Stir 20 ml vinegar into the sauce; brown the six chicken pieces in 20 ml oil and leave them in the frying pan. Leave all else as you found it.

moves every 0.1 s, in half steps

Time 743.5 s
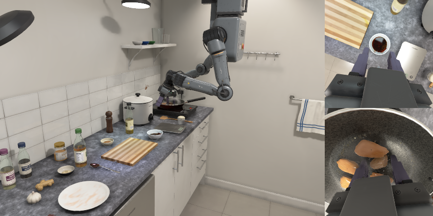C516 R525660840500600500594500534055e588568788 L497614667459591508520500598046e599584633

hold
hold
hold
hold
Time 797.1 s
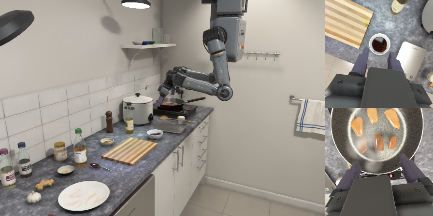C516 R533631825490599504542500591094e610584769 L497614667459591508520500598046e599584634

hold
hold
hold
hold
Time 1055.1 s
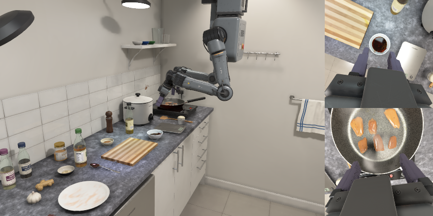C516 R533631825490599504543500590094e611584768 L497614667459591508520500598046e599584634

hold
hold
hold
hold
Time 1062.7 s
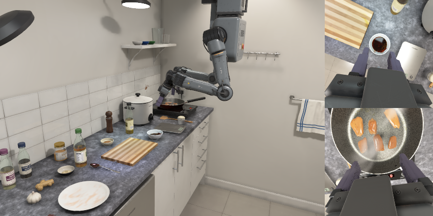C516 R533631825490599504543500590094e611584768 L497614667459591508520500598046e599584634

hold
hold
hold
hold
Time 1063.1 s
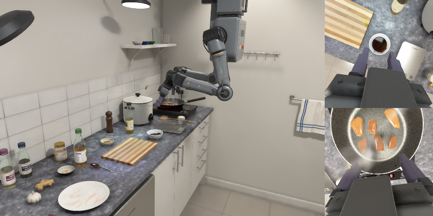C516 R533631825490599504543500590094e611584768 L497614667459591508520500598046e599584634

hold
hold
hold
hold
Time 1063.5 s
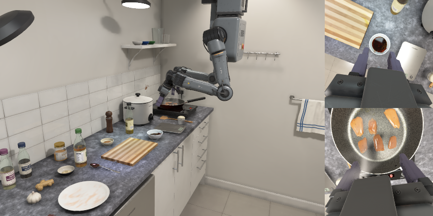C516 R533631825490599504543500590094e611584768 L497614667459591508520500598046e599584634

hold
hold
hold
hold
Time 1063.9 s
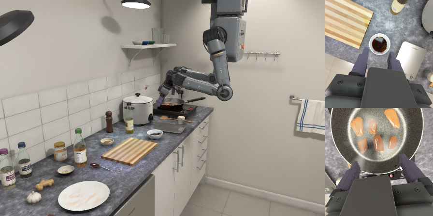C516 R533631825490599504543500590094e611584768 L497614667459591508520500598046e599584634

hold
hold
hold
hold
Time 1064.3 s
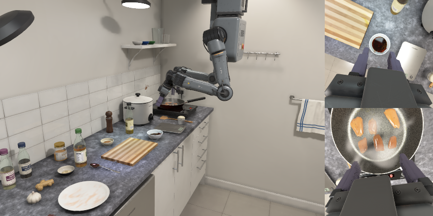C516 R533631825490599504543500590094e611584768 L497614667459591508520500598046e599584634

hold
hold
hold
hold
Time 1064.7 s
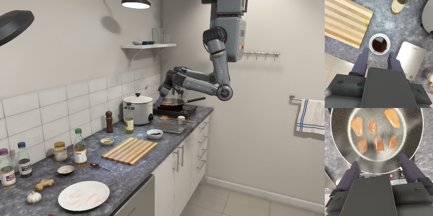C516 R533631825490599504543500590094e611584768 L497614667459591508520500598046e599584634

hold
hold
hold
hold
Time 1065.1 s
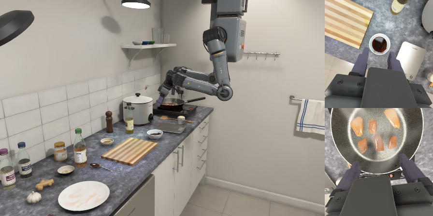C516 R533631825490599504543500590094e611584768 L497614667459591508520500598046e599584634

hold
hold
hold
hold
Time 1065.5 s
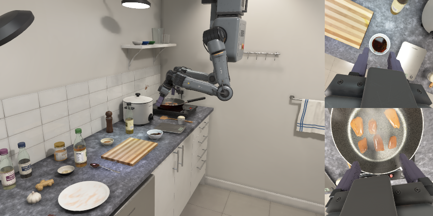C516 R533631825490599504543500590094e611584768 L497614667459591508520500598046e599584634

hold
hold
hold
hold
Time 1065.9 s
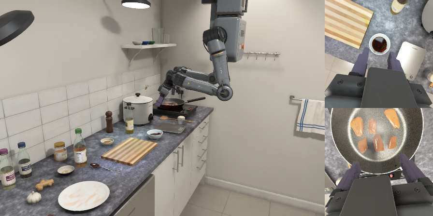C516 R533631825490599504543500590094e611584768 L497614667459591508520500598046e599584634

hold
hold
hold
hold
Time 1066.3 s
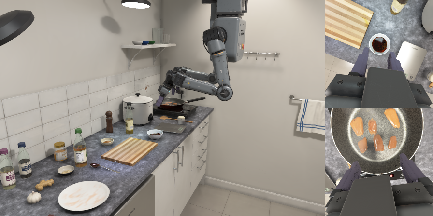C516 R533631825490599504543500590094e611584768 L497614667459591508520500598046e599584634

hold
hold
hold
hold
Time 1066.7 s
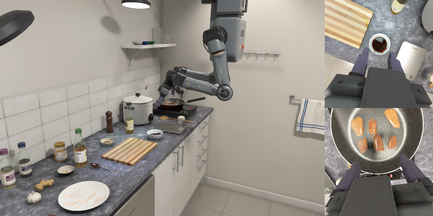C516 R533631825490599504543500590094e611584768 L497614667459591508520500598046e599584634

hold
hold
hold
hold
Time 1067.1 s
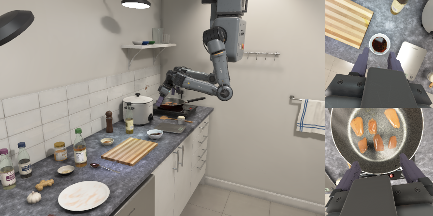C516 R533631825490599504543500590094e611584768 L497614667459591508520500598046e599584634

hold
hold
hold
hold
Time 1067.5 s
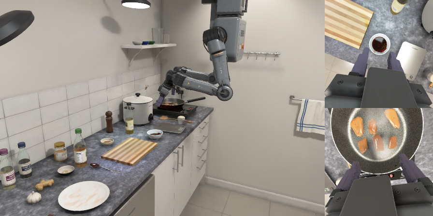C516 R533631825490599504543500590094e611584768 L497614667459591508520500598046e599584634

hold
hold
hold
hold
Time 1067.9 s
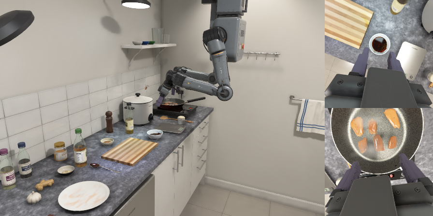C516 R533631825490599504543500590094e611584768 L497614667459591508520500598046e599584634

hold
hold
hold
hold
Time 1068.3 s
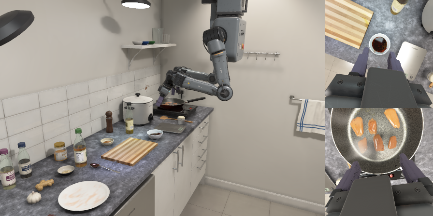C516 R533631825490599504543500590094e611584768 L497614667459591508520500598046e599584634

hold
hold
hold
hold
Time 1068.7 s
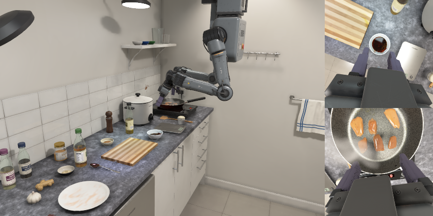C516 R533631825490599504543500590094e611584768 L497614667459591508520500598046e599584634

hold
hold
hold
hold
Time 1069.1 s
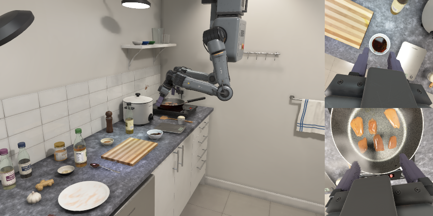C516 R533631825490599504543500590094e611584768 L497614667459591508520500598046e599584634

hold
hold
hold
hold
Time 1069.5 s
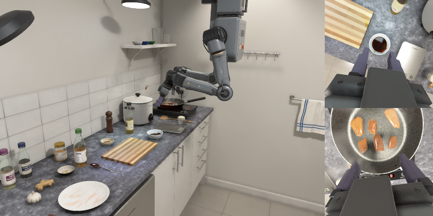C516 R533631825490599504543500590094e611584768 L497614667459591508520500598046e599584634

hold
hold
hold
hold
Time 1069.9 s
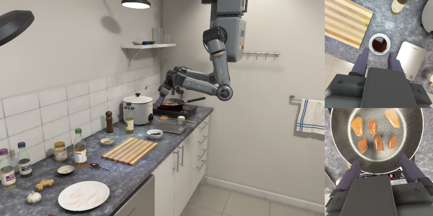C516 R533631825490599504543500590094e611584768 L497614667459591508520500598046e599584634

hold
hold
hold
hold
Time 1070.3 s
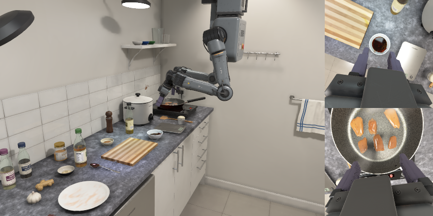C516 R533631825490599504543500590094e611584768 L497614667459591508520500598046e599584634

hold
hold
hold
hold
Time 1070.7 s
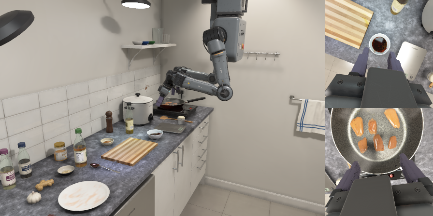C516 R533631825490599504543500590094e611584768 L497614667459591508520500598046e599584634

hold
hold
hold
hold
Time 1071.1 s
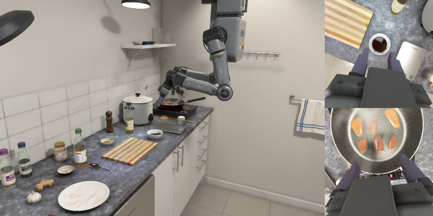C516 R533631825490599504543500590094e611584768 L497614667459591508520500598046e599584634

hold
hold
hold
hold
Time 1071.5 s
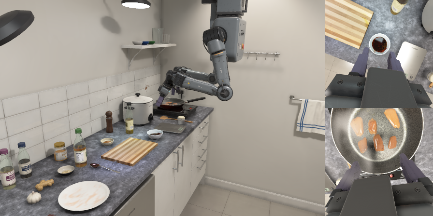C516 R533631825490599504543500590094e611584768 L497614667459591508520500598046e599584634

hold
hold
hold
hold
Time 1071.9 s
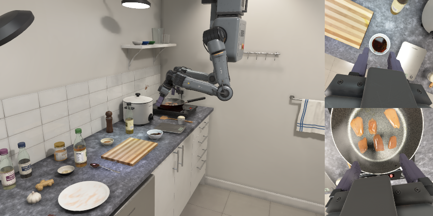C516 R533631825490599504543500590094e611584768 L497614667459591508520500598046e599584634

hold
hold
hold
hold
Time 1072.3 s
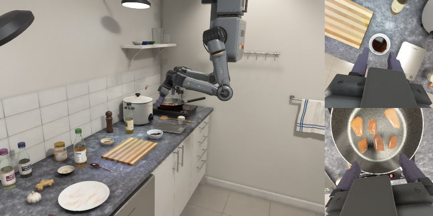C516 R533631825490599504543500590094e611584768 L497614667459591508520500598046e599584634

hold
hold
hold
hold
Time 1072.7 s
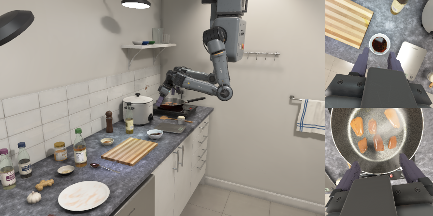C516 R533631825490599504543500590094e611584768 L497614667459591508520500598046e599584634

hold
hold
hold
hold
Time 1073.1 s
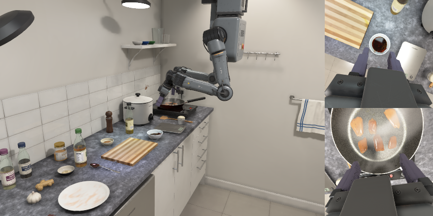C516 R533631825490599504543500590094e611584768 L497614667459591508520500598046e599584634

hold
hold
hold
hold
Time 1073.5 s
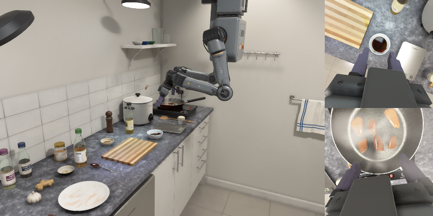C516 R533631825490599504543500590094e611584768 L497614667459591508520500598046e599584634

hold
hold
hold
hold
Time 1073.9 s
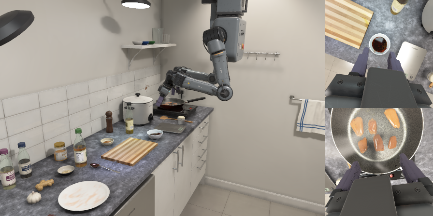C516 R533631825490599504543500590094e611584768 L497614667459591508520500598046e599584634

hold
hold
hold
hold
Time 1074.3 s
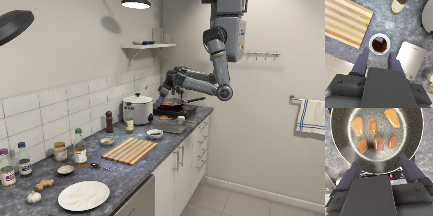C516 R533631825490599504543500590094e611584768 L497614667459591508520500598046e599584634

hold
hold
hold
hold
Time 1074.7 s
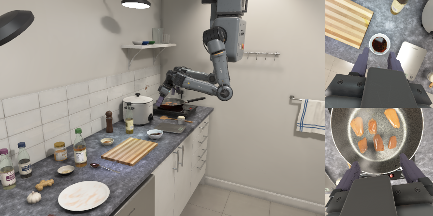C516 R533631825490599504543500590094e611584768 L497614667459591508520500598046e599584634

hold
hold
hold
hold
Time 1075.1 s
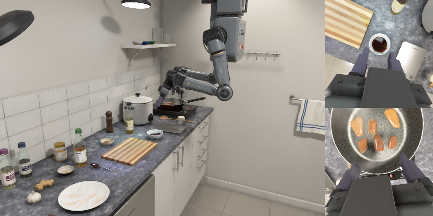C516 R533631825490599504543500590094e611584768 L497614667459591508520500598046e599584634

hold
hold
hold
hold
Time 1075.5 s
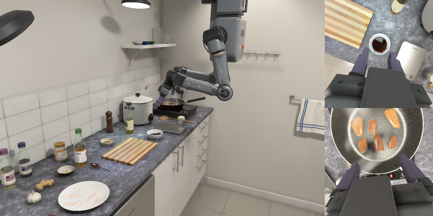C516 R533631825490599504543500590094e611584768 L497614667459591508520500598046e599584634

hold
hold
hold
hold
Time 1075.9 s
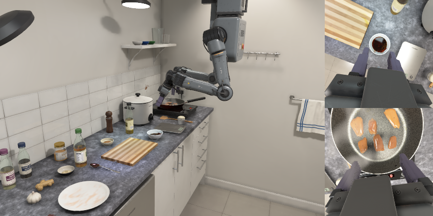C516 R533631825490599504543500590094e611584768 L497614667459591508520500598046e599584634

hold
hold
hold
hold
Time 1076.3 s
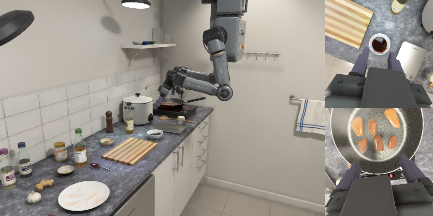C516 R533631825490599504543500590094e611584768 L497614667459591508520500598046e599584634

hold
hold
hold
hold
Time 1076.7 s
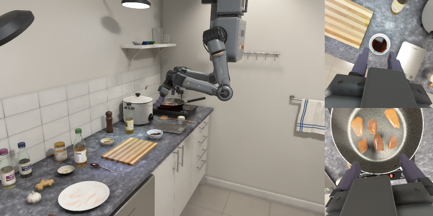C516 R533631825490599504543500590094e611584768 L497614667459591508520500598046e599584634

hold
hold
hold
hold
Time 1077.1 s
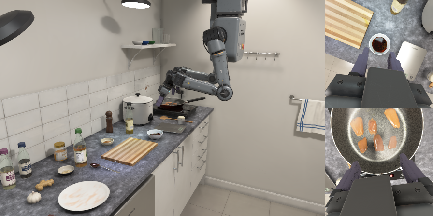C516 R533631825490599504543500590094e611584768 L497614667459591508520500598046e599584634

hold
hold
hold
hold
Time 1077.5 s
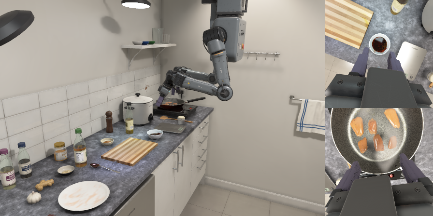C516 R533631825490599504543500590094e611584768 L497614667459591508520500598046e599584634

hold
hold
hold
hold
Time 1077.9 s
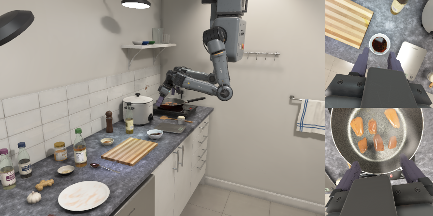C516 R533631825490599504543500590094e611584768 L497614667459591508520500598046e599584634

hold
hold
hold
hold
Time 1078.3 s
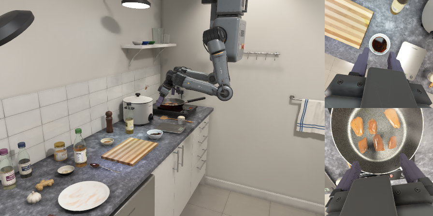C516 R533631825490599504543500590094e611584768 L497614667459591508520500598046e599584634

hold
hold
hold
hold
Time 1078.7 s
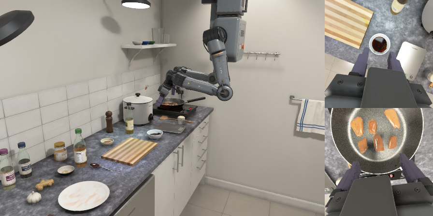C516 R533631825490599504543500590094e611584768 L497614667459591508520500598046e599584634

hold
hold
hold
hold
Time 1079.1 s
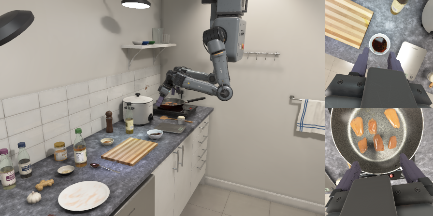C516 R533631825490599504543500590094e611584768 L497614667459591508520500598046e599584634

hold
hold
hold
hold
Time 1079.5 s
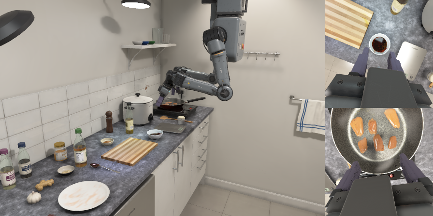C516 R533631825490599504543500590094e611584768 L497614667459591508520500598046e599584634

hold
hold
hold
hold
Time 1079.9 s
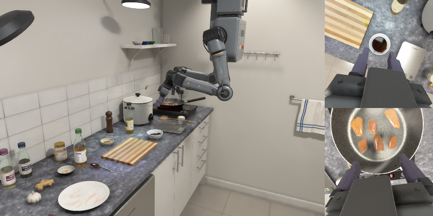C516 R533631825490599504543500590094e611584768 L497614667459591508520500598046e599584634

hold
hold
hold
hold
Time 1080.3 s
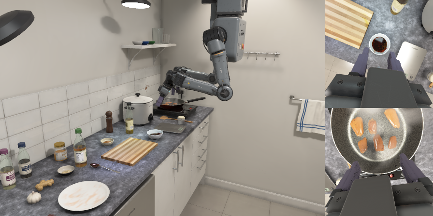C516 R533631825490599504543500590094e611584768 L497614667459591508520500598046e599584634

hold
hold
hold
hold
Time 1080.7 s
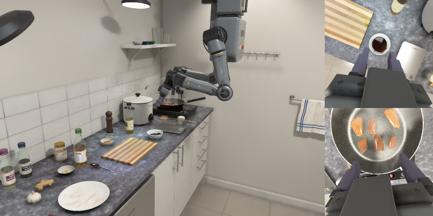C516 R533631825490599504543500590094e611584768 L497614667459591508520500598046e599584634

hold
hold
hold
hold
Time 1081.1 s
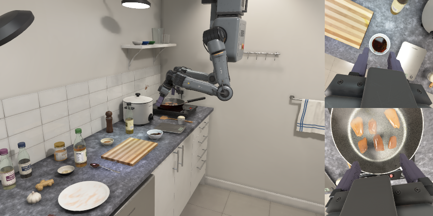C516 R533631825490599504543500590094e611584768 L497614667459591508520500598046e599584634

hold
hold
hold
hold
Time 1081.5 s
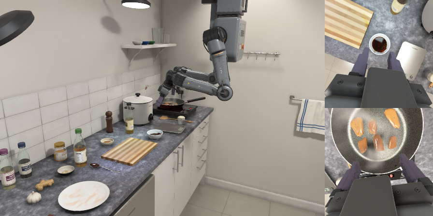C516 R533631825490599504543500590094e611584768 L497614667459591508520500598046e599584634

hold
hold
hold
hold
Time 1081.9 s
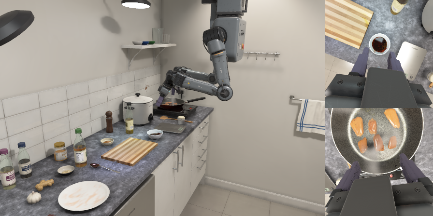C516 R533631825490599504543500590094e611584768 L497614667459591508520500598046e599584634

hold
hold
hold
hold
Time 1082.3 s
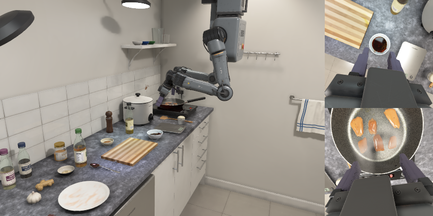C516 R533631825490599504543500590094e611584768 L497614667459591508520500598046e599584634

hold
hold
hold
hold
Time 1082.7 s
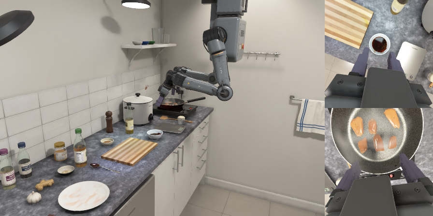C516 R533631825490599504543500590094e611584768 L497614667459591508520500598046e599584634

hold
hold
hold
hold
